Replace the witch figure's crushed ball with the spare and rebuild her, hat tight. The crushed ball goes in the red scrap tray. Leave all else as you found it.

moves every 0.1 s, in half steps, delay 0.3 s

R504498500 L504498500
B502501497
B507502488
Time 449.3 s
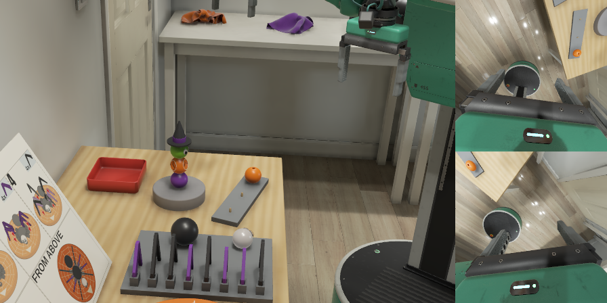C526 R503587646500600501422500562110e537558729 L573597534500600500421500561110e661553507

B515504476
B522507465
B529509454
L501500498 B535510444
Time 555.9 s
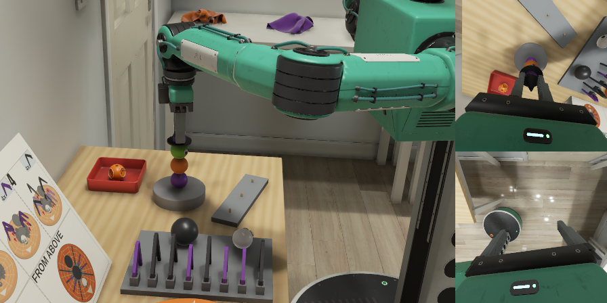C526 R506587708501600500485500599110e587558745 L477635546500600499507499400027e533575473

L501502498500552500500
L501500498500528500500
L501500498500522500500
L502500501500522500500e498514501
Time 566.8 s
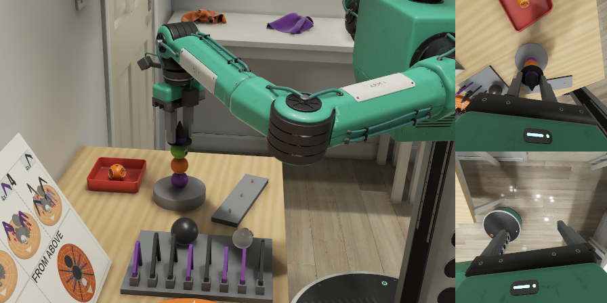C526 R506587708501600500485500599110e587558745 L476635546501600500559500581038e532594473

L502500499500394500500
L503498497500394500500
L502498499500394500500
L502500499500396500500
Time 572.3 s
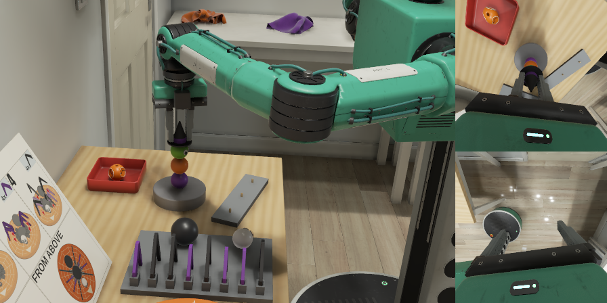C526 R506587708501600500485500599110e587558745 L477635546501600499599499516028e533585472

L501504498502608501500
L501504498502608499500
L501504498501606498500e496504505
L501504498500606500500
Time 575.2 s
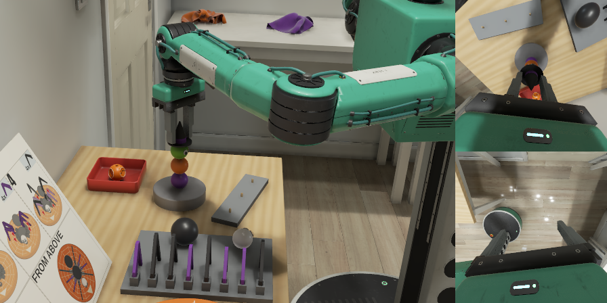C526 R506587708501600500485500599110e587558745 L477635546501600499435500424038e532585472

L502498499499392502500e500498500
L502498499500392500500
L502498499500396500500e499492502
L502500499500410500500
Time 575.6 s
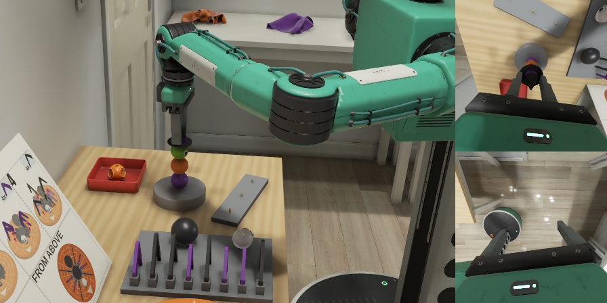C526 R506587708501600500485500599110e587558745 L476635546501600500496500400038e532585472

L502500499500430500500
L502500499500460500500
hold
hold
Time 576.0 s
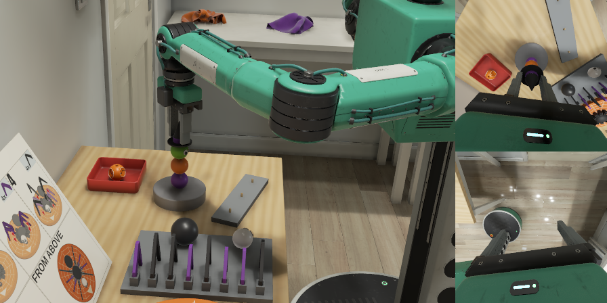C526 R506587708501600500485500599110e587559745 L476635546501600500564500423038e533584472

L502498499500500500500
hold
L503498497500500500482
hold
hold
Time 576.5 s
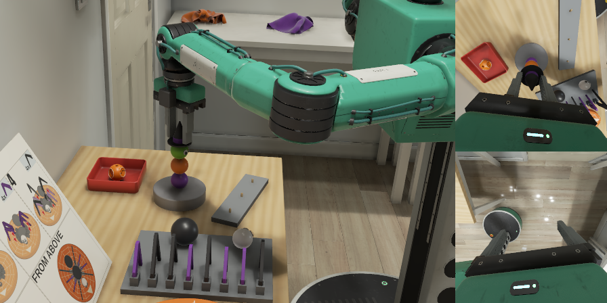C526 R506587708501600500485500599110e587558745 L476635546501600500577500436038e533584472

hold
L502498501500504500500
L502500501500518500500
L502502499500534500500
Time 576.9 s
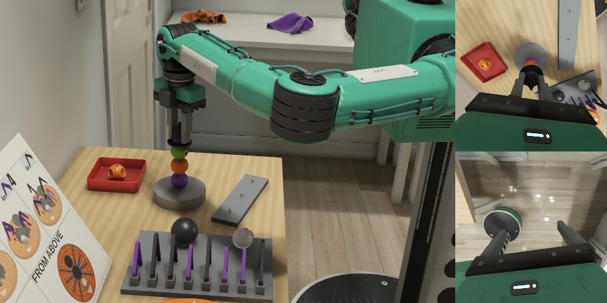C526 R506587708501600500485500599110e587558745 L477635545501600500577499436028e533584472

L502502499500544500500
L502504499500546500500
L502504499500544500500
L502504499500544500500e500500500
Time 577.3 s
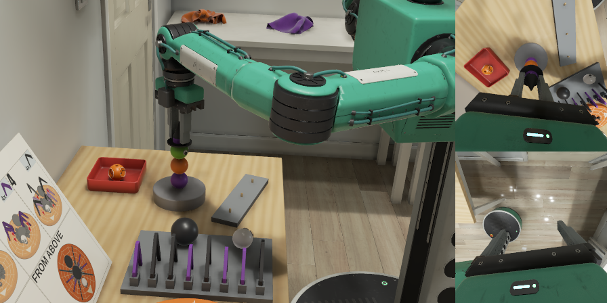C526 R506587708501600500485500599110e587558745 L477635545501600500565499424028e533585472

L502504499500546500500
L502498499500496500500
L502498499500476500500
hold
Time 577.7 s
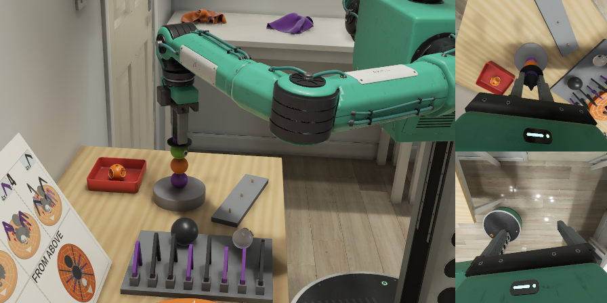C526 R506587708501600500485500599110e587558745 L477635545501600500542499409028e533585472

hold
hold
L502498499500500500532
hold
hold
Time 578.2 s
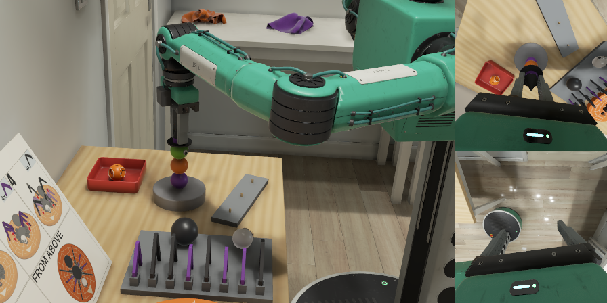C526 R506587708501600500485500599110e587558745 L477635545501600500544499410028e533585472

hold
hold
L502488499
L502476499
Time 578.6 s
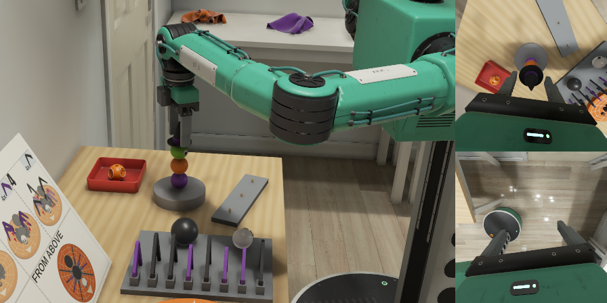C526 R506587708501600500485500599110e587558745 L477635545501600500544499410060e533585472

L502452499
L502432499
L513416498
L528410498
L545422497e514460489
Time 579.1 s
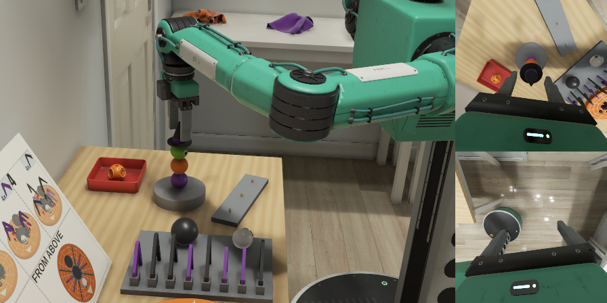C526 R506587708501600500485500599110e587558745 L477630545501600500544499410060e533583472

L557442496
L550462494
L535476496
L518490497
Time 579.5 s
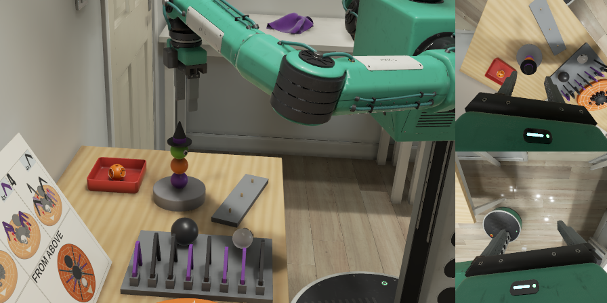C526 R506587708501600500485500599110e587558745 L481613546500600500544500410060e534575471

hold
hold
hold
L502498499
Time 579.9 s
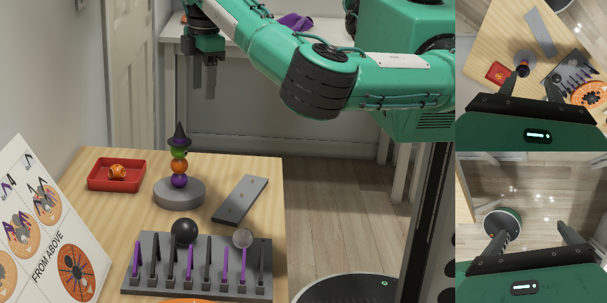C526 R506587708501600500485500599110e587558745 L489607545500600500544500410060e537572468

hold
hold
hold
hold
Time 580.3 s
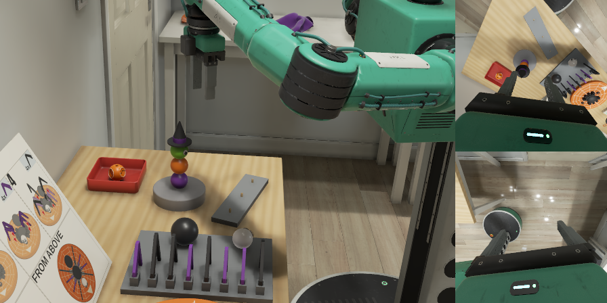C526 R506587708501600500485500599110e587558745 L489608545501600500544499410060e537572468

hold
hold
hold
hold
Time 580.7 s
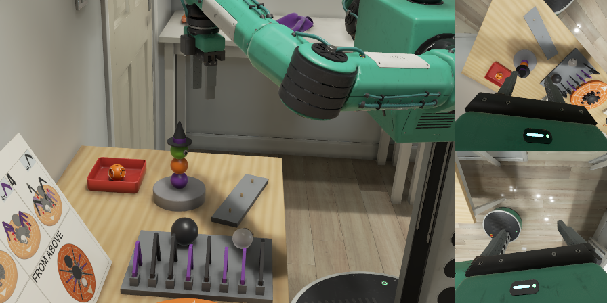C526 R506587708501600500485500599110e587558745 L489607545501600500544499410060e537572468

done
